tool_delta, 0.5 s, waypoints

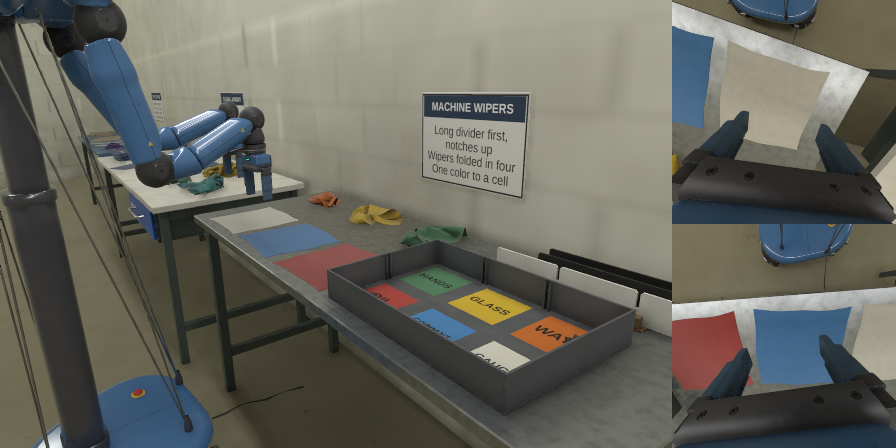R -253 330 1465, 0 100 0, -62 0 79, 94. L -397 326 1816, 0 100 0, -62 0 79, 94. Base. Camera 512, -1 29 96, 100 5 0

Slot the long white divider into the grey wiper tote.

R500500500 L500500500 B504363527
